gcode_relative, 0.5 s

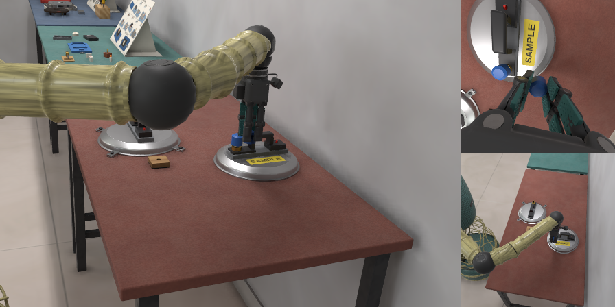R 838 -266 132, 1 -1 -100, -24 -97 0, 28. Camera 130 -1344 605, 48 79 -39, 87 -49 7

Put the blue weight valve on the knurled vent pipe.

G91 G1 X-50.5 Y126.9 Z15.2 A0.1 B0.1 C2.1 S0.1
